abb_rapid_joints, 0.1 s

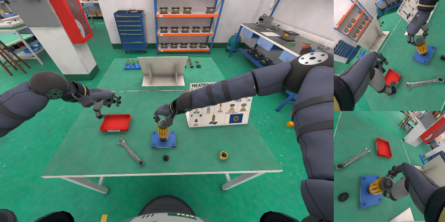R joints 104 21 -125 105 68 -26 42, 497 20 183, 0 0 -100, 53 85 0, 40, tips 15 20 124, 24 75 125, 7 74 125, -10 43 56, -22 42 51. L joints 55 69 -44 127 73 -73 23, 467 238 309, 0 0 -100, -87 49 0, 38, tips 15 -10 114, 15 -83 115, 7 -44 74, -10 -40 66, -21 -39 60. Torso joints 775. Base. Head 0 48. Camera 129 0 685, 67 0 -74, 0 -100 0
T_ROB_R: MoveAbsJ [103.9,21.5,-125.1,104.8,67.9,-25.5,41.8], vmax, fine, tool0;
T_ROB_R: g_MoveTo 39.5;
T_ROB_R: Set_thumb [15.4,19.9,124.3];
T_ROB_R: Set_index [24.0,74.6,125.1];
T_ROB_R: Set_middle [6.6,74.3,124.9];
T_ROB_R: Set_ring [-10.0,42.9,56.3];
T_ROB_R: Set_little [-21.8,41.6,50.5];
T_ROB_L: MoveAbsJ [55.4,68.6,-44.2,126.8,73.2,-73.3,23.4], vmax, fine, tool0;
T_ROB_L: g_MoveTo 38.1;
T_ROB_L: Set_thumb [14.9,-10.4,114.2];
T_ROB_L: Set_index [14.9,-83.3,115.0];
T_ROB_L: Set_middle [6.5,-43.7,74.2];
T_ROB_L: Set_ring [-9.6,-40.1,66.0];
T_ROB_L: Set_little [-21.0,-39.0,59.7];
Set_torso [775.0];
Set_base [0.0,0.0,0.0];
Set_head [0.0,48.0];

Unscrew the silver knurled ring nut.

T_ROB_R: MoveAbsJ [106.4,19.8,-129.0,101.6,89.6,-18.4,15.1], vmax, fine, tool0;
T_ROB_R: g_MoveTo 24.8;
T_ROB_R: Set_thumb [17.8,50.9,115.1];
T_ROB_R: Set_index [22.5,58.2,122.1];
T_ROB_R: Set_middle [6.0,60.2,120.7];
T_ROB_R: Set_ring [-10.1,43.1,56.3];
T_ROB_R: Set_little [-21.2,40.8,51.0];
T_ROB_L: MoveAbsJ [55.4,68.5,-44.3,126.9,73.2,-73.4,23.5], vmax, fine, tool0;
T_ROB_L: g_MoveTo 38.4;
T_ROB_L: Set_thumb [14.9,-10.3,114.2];
T_ROB_L: Set_index [14.8,-83.2,115.0];
T_ROB_L: Set_middle [6.6,-43.7,74.3];
T_ROB_L: Set_ring [-9.7,-40.2,65.2];
T_ROB_L: Set_little [-20.7,-39.0,59.9];
